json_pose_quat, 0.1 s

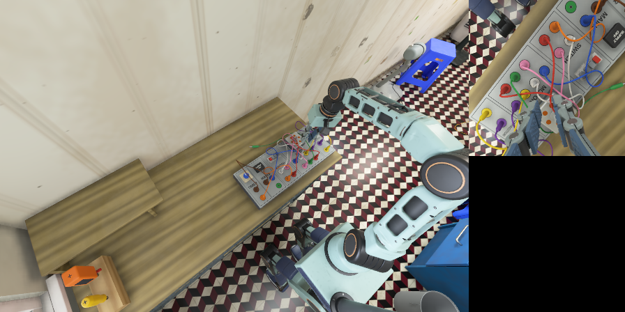R 449 -170 200, 4 3 -100, 56 83 5, 20. Base. Camera 248 396 952, 36 -30 -88, -58 -81 4
{"arm": {"position": [0.449, -0.170, 0.200], "rotation": [0.014, 0.295, 0.955, 0.021], "gripper": 0.020}, "base": [0.000, 0.000, 0.000]}

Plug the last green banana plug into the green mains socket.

{"arm": {"position": [0.483, -0.153, 0.200], "rotation": [0.009, 0.423, 0.906, 0.027]}}
